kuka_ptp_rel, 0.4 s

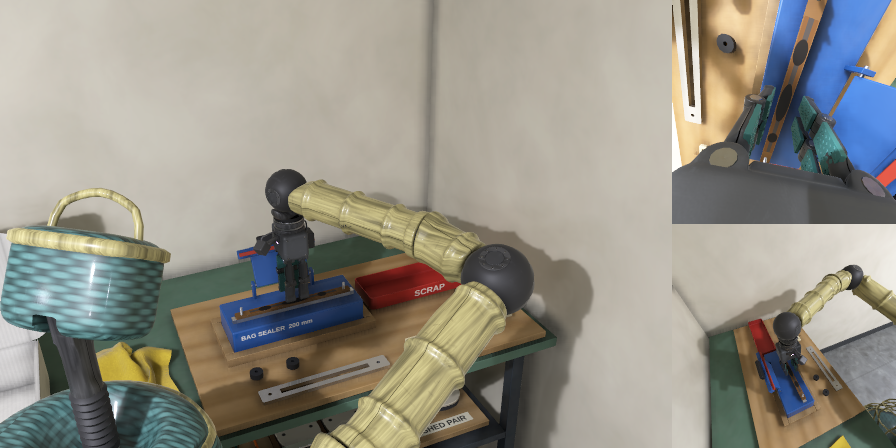R joints 113 29 83 100 111 91 -60, 702 -1 958, 0 0 -100, 76 64 0, 34. Torso joints 436. Camera -472 -502 1777, 84 28 -47, 30 -95 -3

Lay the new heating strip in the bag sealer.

PTP_REL {A1 -0.89, A2 0.22, A3 -0.79, A4 0.99, A5 -1.02, A6 -1.28, A7 0.45}
